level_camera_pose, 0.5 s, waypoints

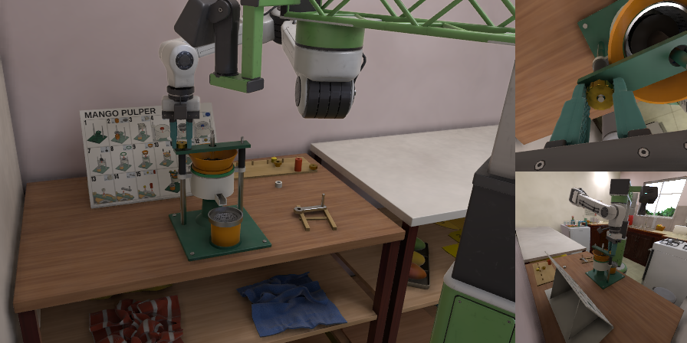R -184 447 1210, 0 100 -1, 99 0 11, 28. Base. Camera 703, 2 40 92, 100 -4 0
R454612553500600499599500511028 B500500500

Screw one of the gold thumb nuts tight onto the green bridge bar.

R454612553500600500598500479043
